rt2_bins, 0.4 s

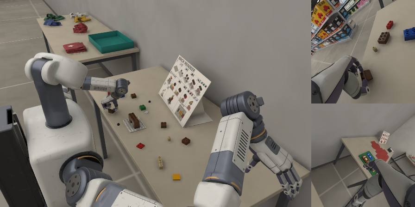R 498 -439 328, 0 0 -100, 42 -91 0, 96, tips 15 -12 123, 21 106 124, 4 106 125, -13 107 122, -28 104 102. L 375 565 13, 0 0 -100, 64 -77 0, 15, tips 17 -25 107, 18 -67 108, 7 -43 67, -10 -40 60, -21 -40 54. Base. Camera 25 -700 853, 39 75 -53, 88 -48 -2

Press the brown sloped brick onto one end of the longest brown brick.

0 128 128 128 128 128 128 0 128 128 128 128 128 128 128 128 128 128 128 128 128 128 128 130 122 150 128 128 121 253 128 128 128 128 128 128 128 127 126 128 127 126 128 127 126 128 128 128
